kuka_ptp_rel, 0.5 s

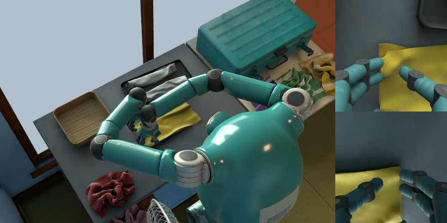R joints 95 -5 -84 63 84 -76 -2, 355 210 818, 0 4 -100, 1 100 4, 22, tips 0 -20 145, 12 19 147, -12 18 147. L joints 72 57 -73 101 -104 80 -30, 453 207 819, 0 4 -100, -2 -100 -4, 22, tips 0 20 146, 12 -18 147, -12 -19 147. Torso joints 475. Base. Camera -393 620 2466, 43 -29 -85, -53 -85 2

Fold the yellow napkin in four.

R: PTP_REL {A1 -1.63, A2 -1.09, A3 -1.01, A4 -1.79, A5 -1.03, A6 1.17, A7 -0.72}
R: GRIP(22.1)
L: PTP_REL {A1 -1.30, A2 -0.86, A3 -0.71, A4 -1.09, A5 -1.43, A6 -1.38, A7 -0.22}
L: GRIP(21.7)
